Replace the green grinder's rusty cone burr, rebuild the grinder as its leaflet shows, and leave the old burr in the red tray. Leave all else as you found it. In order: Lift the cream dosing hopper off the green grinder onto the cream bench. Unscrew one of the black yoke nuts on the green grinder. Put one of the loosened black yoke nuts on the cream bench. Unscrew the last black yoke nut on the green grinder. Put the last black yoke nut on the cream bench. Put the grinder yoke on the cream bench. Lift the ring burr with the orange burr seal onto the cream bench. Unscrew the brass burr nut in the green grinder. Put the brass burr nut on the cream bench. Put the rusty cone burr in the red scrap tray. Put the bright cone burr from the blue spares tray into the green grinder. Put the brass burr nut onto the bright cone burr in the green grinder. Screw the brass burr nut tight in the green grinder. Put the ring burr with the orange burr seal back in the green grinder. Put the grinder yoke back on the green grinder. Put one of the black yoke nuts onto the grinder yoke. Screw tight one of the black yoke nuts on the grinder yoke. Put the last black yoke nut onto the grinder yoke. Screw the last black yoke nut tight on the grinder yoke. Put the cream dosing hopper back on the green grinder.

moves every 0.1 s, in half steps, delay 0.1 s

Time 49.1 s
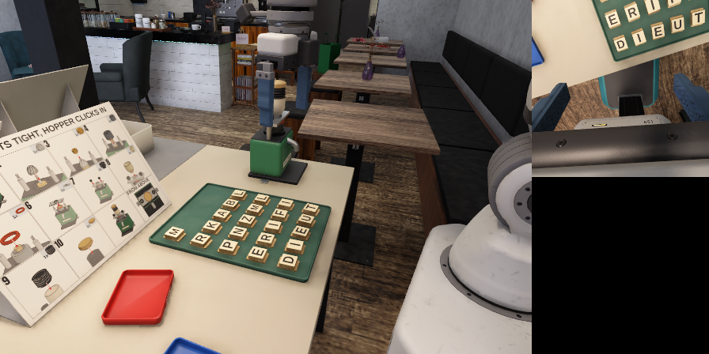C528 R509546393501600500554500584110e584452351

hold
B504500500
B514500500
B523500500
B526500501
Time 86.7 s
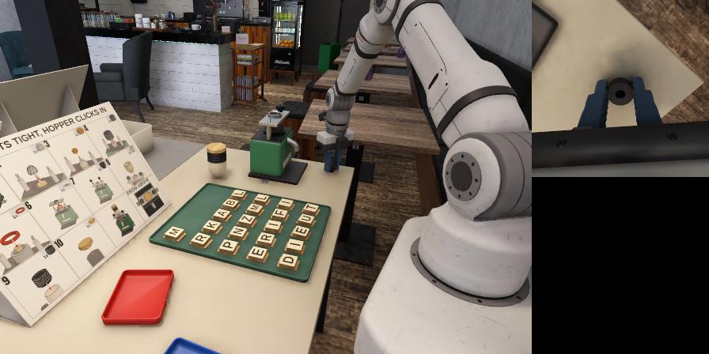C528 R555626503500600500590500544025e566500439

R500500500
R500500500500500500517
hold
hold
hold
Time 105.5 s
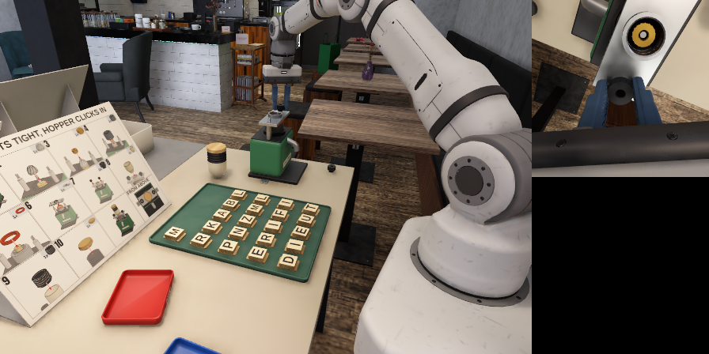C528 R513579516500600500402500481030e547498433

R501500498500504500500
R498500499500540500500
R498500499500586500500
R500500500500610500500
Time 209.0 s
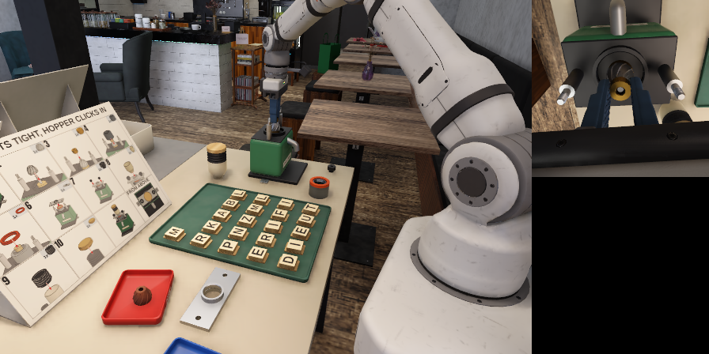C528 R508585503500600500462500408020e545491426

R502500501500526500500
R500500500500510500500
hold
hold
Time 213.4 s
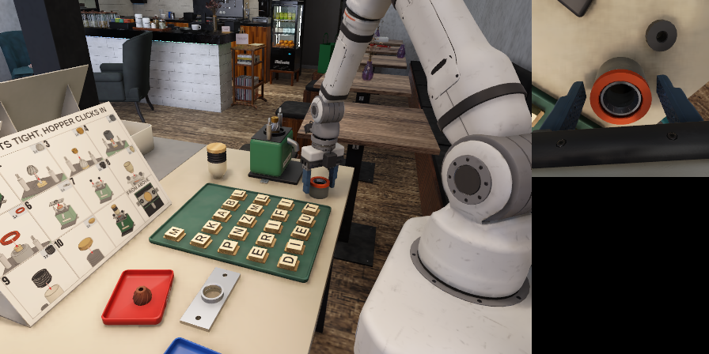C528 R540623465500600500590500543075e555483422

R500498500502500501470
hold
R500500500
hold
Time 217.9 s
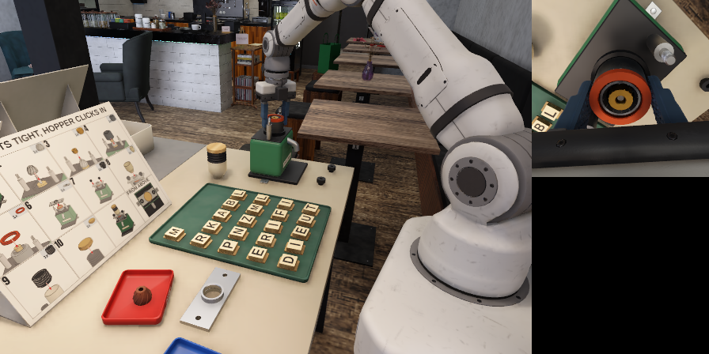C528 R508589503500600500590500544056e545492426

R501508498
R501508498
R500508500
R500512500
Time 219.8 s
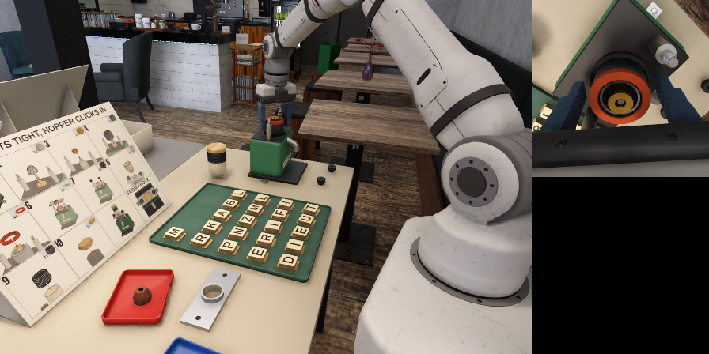C528 R508589503500600500590500544074e545491426

R499444493
R496430480
R489444448
R480466415500500500484
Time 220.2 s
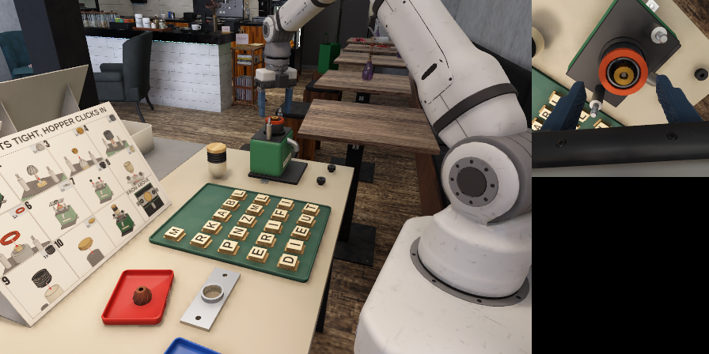C528 R507577497499600500590500544074e546484420

R474488400
R476502396
R478516397498500499500
R477524399
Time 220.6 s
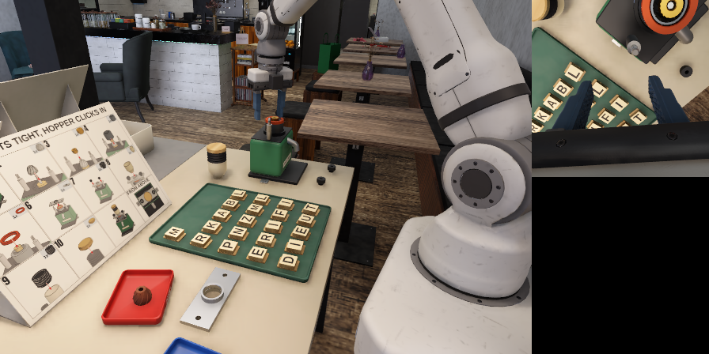C528 R502577475500600501590500543058e546473406

R476532400
R478534401
R478534401
R478534401
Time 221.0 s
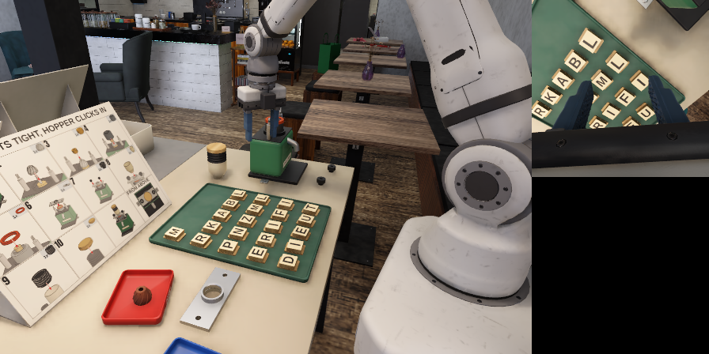C528 R497584453500600501590500543058e544468396

R478534401
R476534400
R476534400
R478536401
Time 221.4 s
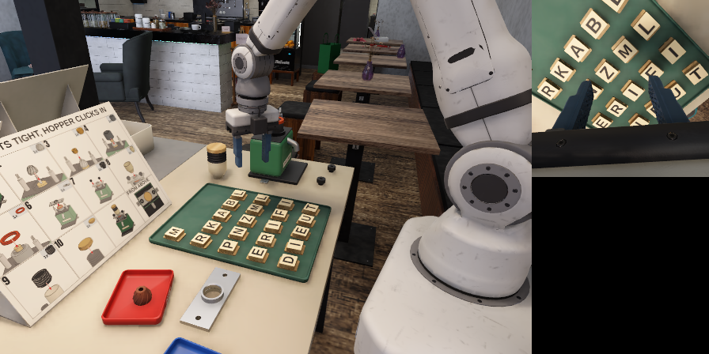C528 R492592431500600501590499543058e541466388

R478536401
R478534401
R478534401
R478534401
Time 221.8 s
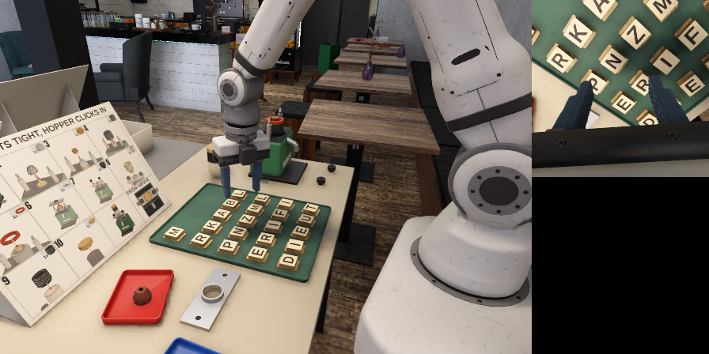C528 R488599410500600501590499543058e535466381

R476534400
R476534400
R477536399
R478536401
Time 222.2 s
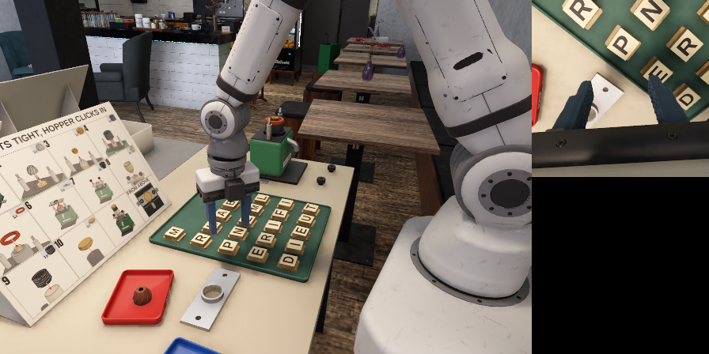C528 R483607388500600501590499543058e528468372

R480532407497500501500
R480528415
R484522435
R487516456
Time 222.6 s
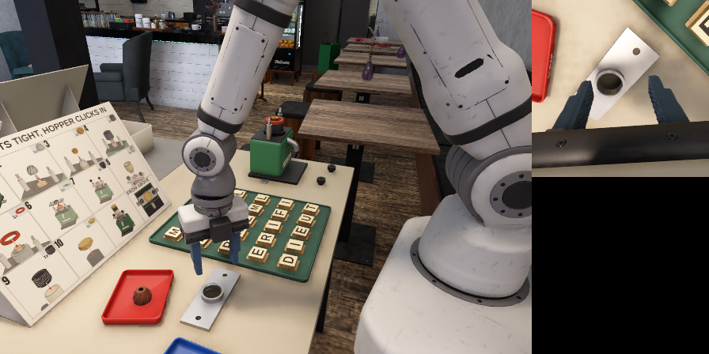C528 R479614370500600501590499543058e521472363

R494508480
R499502493
hold
hold
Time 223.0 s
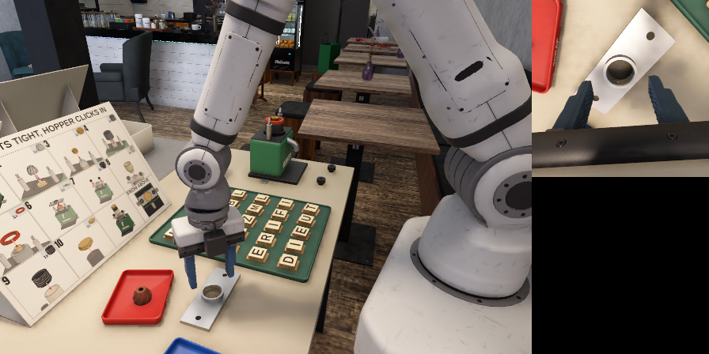C528 R478615367500600500590500544058e519472362

R499510502
R499520502
R498530504
R499536502
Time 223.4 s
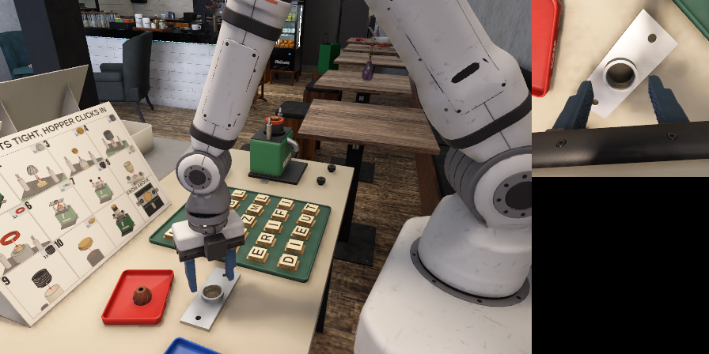C528 R478619367500600500590500544058e516475362

R499532502
R500524500
hold
hold
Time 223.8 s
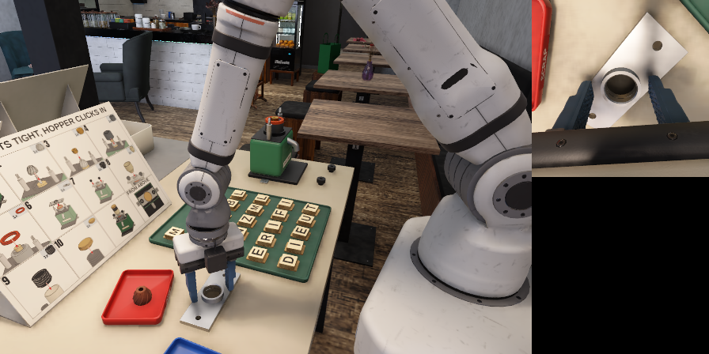C528 R478624367500600500590500543058e512479363

hold
R500500500500500500473
hold
hold
hold
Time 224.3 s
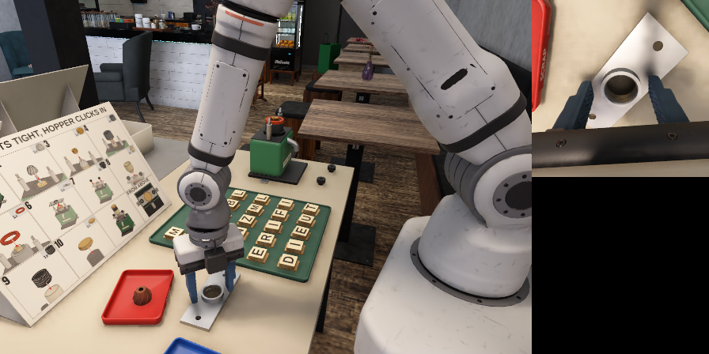C528 R478624367500600500590500543052e512479363

hold
hold
hold
hold
R502482501
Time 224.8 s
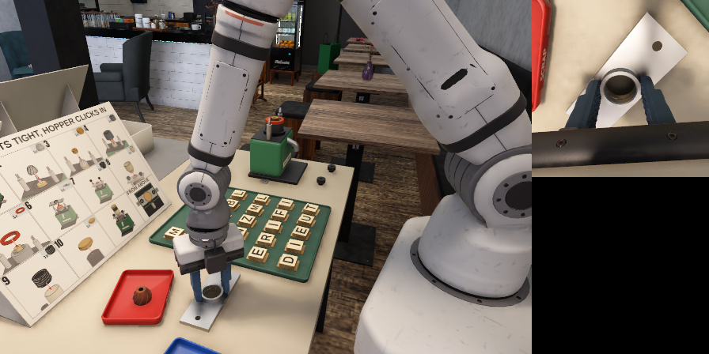C528 R478624367500600500590500543041e512479363

R502462505
R507448528
R513440552
R517444577
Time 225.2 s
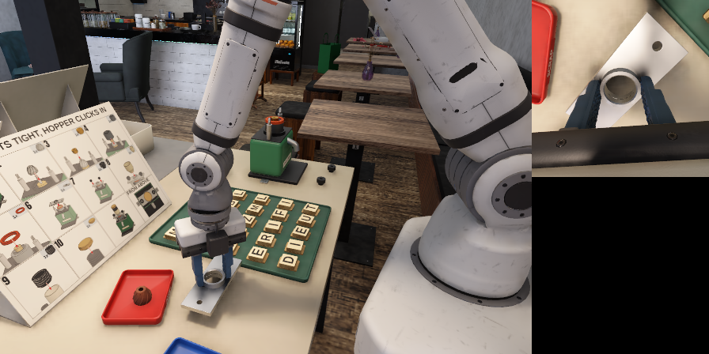C528 R479614373500600500590500544041e521472365

R521452592
R521458596
R521458596
R523458597
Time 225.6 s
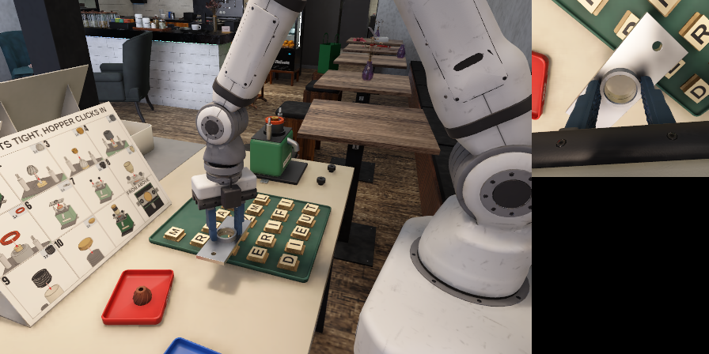C528 R484604393500600499590501543041e531467374

R523458597
R523458597
R523458597
R523458597
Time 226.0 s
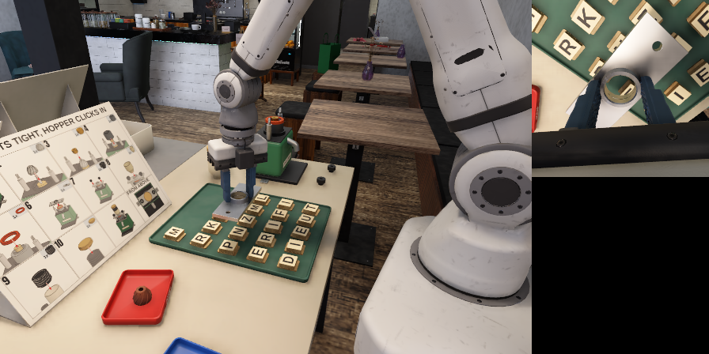C528 R488595414500600499590501543041e539465382

R523458597
R521458596503500499500
R521456596
R521458596
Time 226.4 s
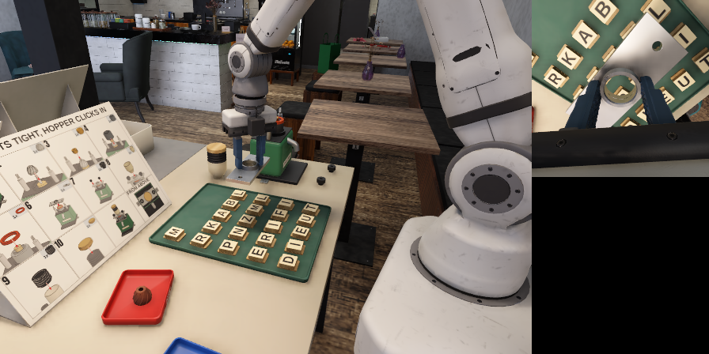C528 R493586435500600500590500544041e544465388

R523458597
R523458597
R522458594
R522462594
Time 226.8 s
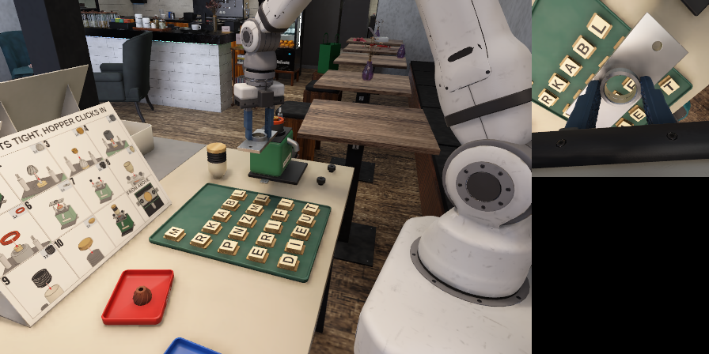C528 R498577457500600500590500543041e547467396

R523466597
R523474601
R525482602
R525488602
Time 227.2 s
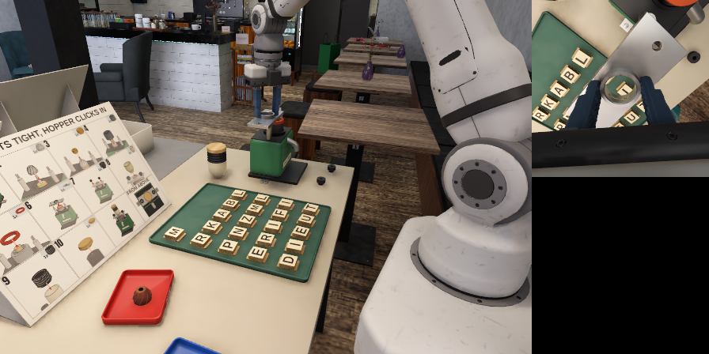C528 R503571479500600500590500544041e547473407

R523490601
R521494596
R519502586
R514516555
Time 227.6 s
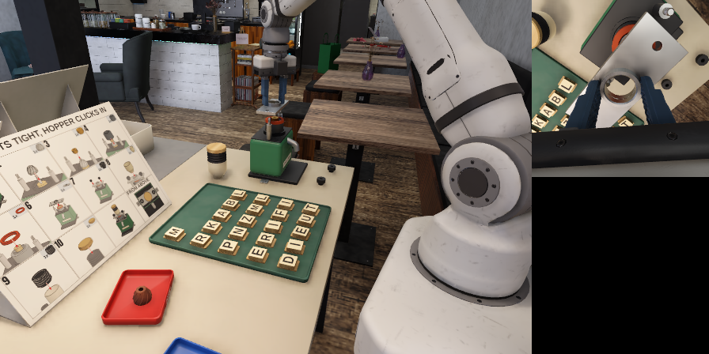C528 R507570500500600500590500544041e547484420

R506524525
R502516505
hold
hold
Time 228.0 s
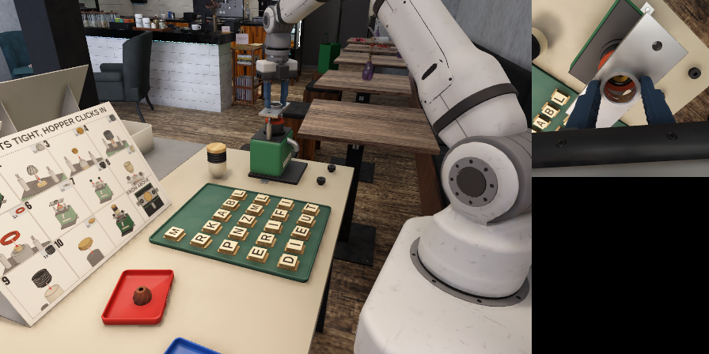C528 R508574503500600500590500544041e547487423

hold
hold
R500502500
R500506500
R500508500
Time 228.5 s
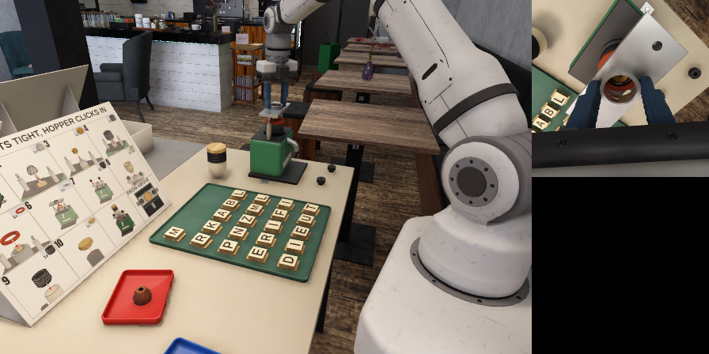C528 R508575503500600500590500544041e547487423

R500510500
R500510500
R500508500
R500508500
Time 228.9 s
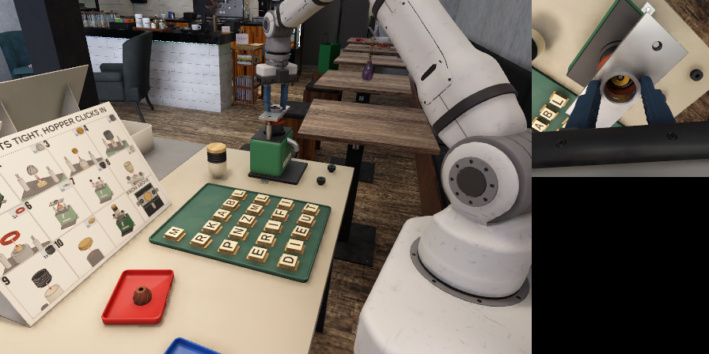C528 R508577503500600500590500544041e546488424

R500508500
R500510500
R501508498
R501508498
